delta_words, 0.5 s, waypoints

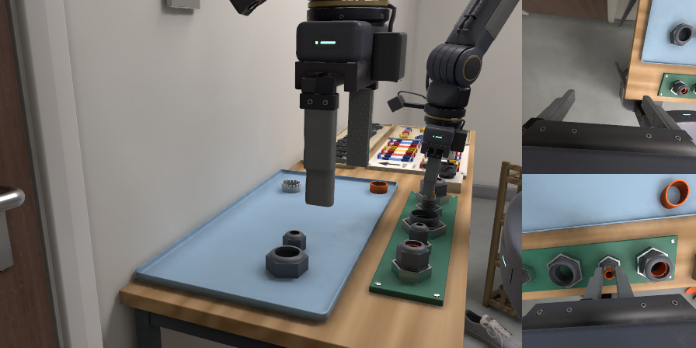R 312 279 859, -9 100 4, 41 0 91, 20. L 68 114 400, 0 100 0, 41 0 91, 110. Base. Camera 1164, 0 28 96, 100 1 0

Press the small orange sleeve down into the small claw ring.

R right 2 up 7 near 1 tipnear 2 tipright 5 open 3 L right 0 B500500500
